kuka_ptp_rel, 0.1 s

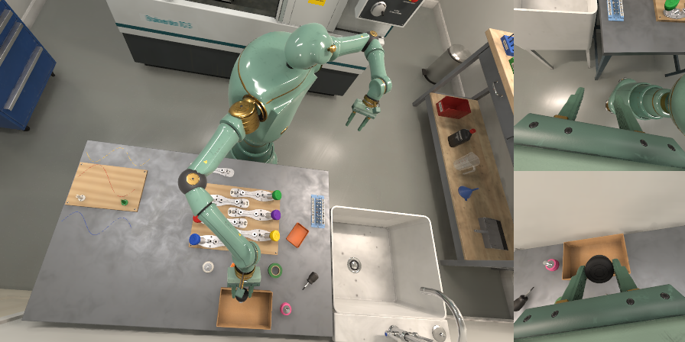R joints 120 85 -121 83 -138 67 38, 485 -692 178, 43 -47 -77, -74 -68 0, 47. L joints 80 73 -72 129 -107 79 -36, 397 215 185, 17 -46 -87, -93 -37 1, 54. Torso joints 356. Base. Camera 343 -660 1151, -13 34 -93, 74 66 14

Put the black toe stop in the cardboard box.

R: PTP_REL {A1 -3.96, A2 -3.09, A3 -0.43, A4 -5.54, A5 4.46, A6 -5.87, A7 0.54}
R: GRIP(36.9)
